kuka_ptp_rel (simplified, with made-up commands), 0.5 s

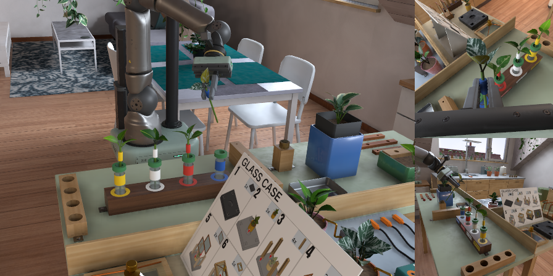R joints -52 -6 -21 113 -55 57 -86, 500 86 298, 66 -38 -65, -58 -80 -12, 12. Torso joints 402. Camera 1649 -369 711, -85 34 -41, 35 93 4

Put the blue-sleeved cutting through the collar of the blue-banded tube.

PTP_REL {A1 1.67, A2 5.79, A3 2.88, A4 9.75, A5 -43.90, A6 -2.50, A7 28.60}
GRIP(11.2)
